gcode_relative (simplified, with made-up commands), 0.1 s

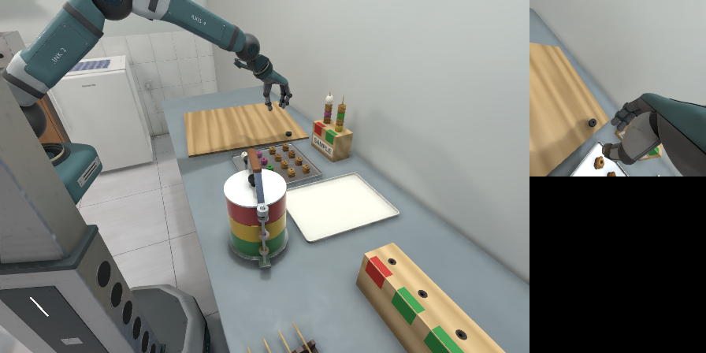R 401 -614 1013, 0 0 -100, 46 -89 0, 34, tips 15 23 124, 23 71 125, 6 72 125. Base. Camera -540 -514 1382, 81 -4 -58, -7 -100 -2

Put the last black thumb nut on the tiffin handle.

G91 G1 X8.4 Y-9.1 Z-17.5 A-0.2 B-0.1 C0.4 S33.5
